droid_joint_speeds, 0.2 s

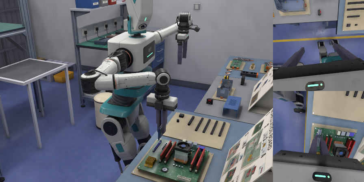R joints 98 90 -94 115 -88 93 -58, 352 -436 97, 1 1 -100, 100 -10 1, 11. L joints 114 45 -77 123 -59 104 -96, 308 163 258, 0 0 -100, 0 -100 0, 128. Torso joints 365. Base. Camera 643 -1477 756, -34 85 -40, 93 36 -2

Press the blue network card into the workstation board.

[-0.10, 0.25, -0.01, -0.15, -0.09, -0.09, -0.42, 1.00, 0.00, 0.00, 0.00, 0.00, 0.00, 0.00, 0.00, 0.00, 0.000, 0.000, 0.000, 0.00]
